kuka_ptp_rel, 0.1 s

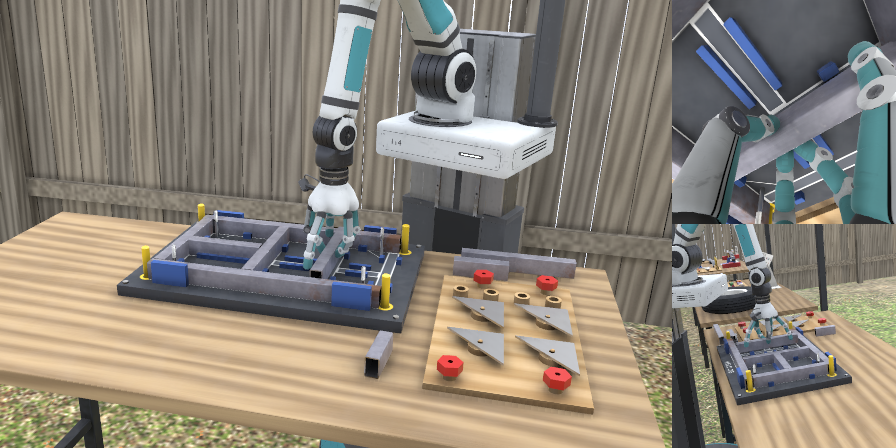R joints 12 27 140 0 13 -125, 380 -68 50, 0 0 -100, -39 92 0, 20, tips 0 -20 146, 89 -29 145, 10 14 145, -9 14 146, -89 -29 145. Torso joints 796. Base. Camera 1429 698 597, -76 -55 -35, -59 81 2

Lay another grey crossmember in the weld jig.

PTP_REL {A1 -0.01, A2 0.64, A3 -0.20, A4 -0.03, A5 -0.44, A6 0.04}
GRIP(18.2)
